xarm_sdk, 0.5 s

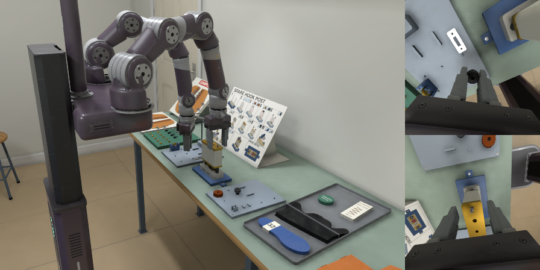R 443 -52 161, 0 0 -100, -100 0 0, 56. L 408 146 82, 1 0 -100, -64 -77 -1, 22. Base. Camera -273 -1250 742, 44 82 -36, 88 -47 1
right.set_servo_cartesian([443.5, -52.1, 161.4, 179.7, 0.0, -89.8])
right.set_gripper_position(510)
left.set_servo_cartesian([408.0, 146.5, 82.1, -179.6, -0.5, -39.8])
left.set_gripper_position(201)
base.move(0.0, 0.0, 0.0)

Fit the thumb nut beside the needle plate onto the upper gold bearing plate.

right.set_servo_cartesian([444.0, -164.4, 117.3, 180.3, 0.0, -65.1])
right.set_gripper_position(444)
left.set_servo_cartesian([439.6, 88.5, 178.6, -179.8, -0.2, -39.9])
left.set_gripper_position(0)
base.move(-0.2, 0.0, 0.0)
